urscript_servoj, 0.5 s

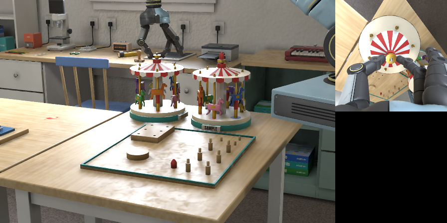R joints -1 45 0 69 -2 68 123, 876 1 255, -3 -4 -100, -52 -85 5, 27, tips 0 -27 175, 30 98 176, 0 24 178, -30 95 176. Torso joints 481. Base. Camera -646 1410 575, 70 -67 -26, -70 -72 -1
servoj([-0.0126, 0.7914, 0.0019, 1.2008, -0.0412, 1.1781, 2.1534])
rq_move(209)
set_thumb([0.000, -0.027, 0.175])
set_index([0.030, 0.098, 0.176])
set_middle([0.000, 0.024, 0.178])
set_ring([-0.030, 0.095, 0.176])
set_torso([0.481])
set_base([0.000, 0.000, 0.0000])

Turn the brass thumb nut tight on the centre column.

servoj([0.0093, 0.7862, 0.0433, 1.2120, -0.0785, 1.1654, 1.9601])
rq_move(200)
set_thumb([0.000, -0.029, 0.175])
set_middle([0.000, 0.026, 0.178])
set_base([0.000, 0.000, -0.0001])
